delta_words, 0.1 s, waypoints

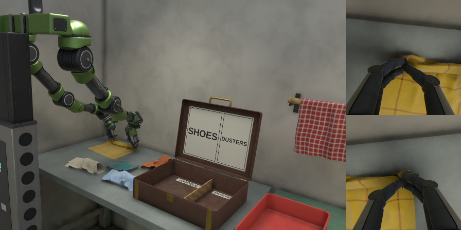R -240 706 2015, 16 96 23, 81 0 -58, 0, tips 0 -6 147, 12 6 148, -12 7 147. L -409 706 2136, 16 96 22, 81 0 -58, 0, tips 0 6 146, 12 -6 147, -12 -6 146. Base. Camera 1532, 1 23 97, 100 -5 0

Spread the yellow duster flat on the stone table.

R right 0t500517492i500487494m500488495 L right 0t500485493i500511495m500511495 B500500500
